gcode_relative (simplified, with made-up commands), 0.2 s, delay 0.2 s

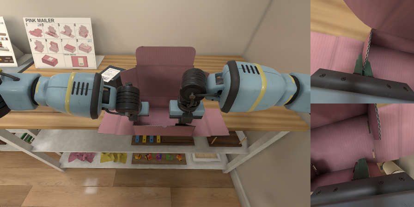R 485 -105 42, 6 0 -100, -2 -100 0, 0. L 556 79 18, 46 0 -89, -2 -100 0, 3. Base. Head 0 47. Camera 199 -1 469, 68 0 -73, 0 -100 0

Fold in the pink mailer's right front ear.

T1 G91 G1 X16.2 Y-14.2 Z0.1
T2 G91 G1 X0.0 Y0.0 Z0.0 A0.0 B0.0 C0.0 S0.0
